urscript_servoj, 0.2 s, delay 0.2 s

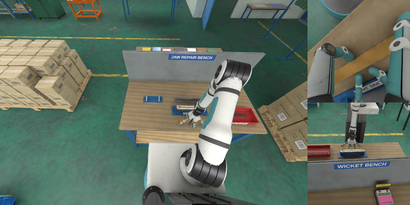R joints 20 55 115 1 9 -21, 453 -145 0, 0 0 -100, 100 -1 0, 47, tips 0 -31 133, 111 -36 131, 19 26 133, -18 25 133, -110 -35 132. Torso joints 869. Base. Camera 14 188 944, 56 1 -83, 3 -100 0
servoj([0.3565, 0.9673, 2.0096, 0.0215, 0.1633, -0.3705])
rq_move(180)
set_thumb([0.000, -0.031, 0.133])
set_index([0.111, -0.036, 0.131])
set_middle([0.019, 0.026, 0.133])
set_ring([-0.018, 0.025, 0.133])
set_little([-0.110, -0.035, 0.132])
set_torso([0.869])
set_base([0.000, 0.000, 0.0000])

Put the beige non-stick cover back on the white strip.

servoj([0.3565, 0.9672, 2.0096, 0.0206, 0.1634, -0.3695])
rq_move(198)
set_thumb([0.000, -0.028, 0.133])
set_index([0.113, -0.037, 0.129])
set_middle([0.014, 0.019, 0.133])
set_ring([-0.014, 0.019, 0.133])
set_little([-0.113, -0.036, 0.128])
set_base([0.000, 0.000, 0.0002])
